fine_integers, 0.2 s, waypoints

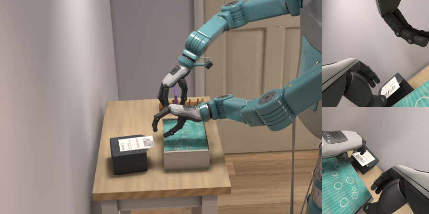R 546 -132 957, -4 6 -100, 96 28 -2, 33, tips 15 22 125, 21 70 125, 4 71 126. L 606 6 934, 69 5 -73, -72 -6 -69, 30, tips 15 -24 124, 21 -69 125, 4 -69 125. Base. Camera 687 1530 1798, -5 -89 -45, -100 8 -4
54560,-13247,95725,-18381,-24624,-386,3347,1533,2183,12464,2080,6981,12532,412,7079,12554,60581,575,93388,-18394,16951,-6804,2992,1482,-2418,12398,2097,-6888,12512,408,-6931,12496,0,0,0

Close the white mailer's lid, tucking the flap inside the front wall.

54535,-13150,95803,-18415,-24663,-378,2853,1535,2598,12415,2082,6831,12485,412,6917,12506,61095,544,93065,-18268,16733,-6869,3001,1454,-2374,12404,2094,-6921,12517,410,-6882,12493,15,0,0
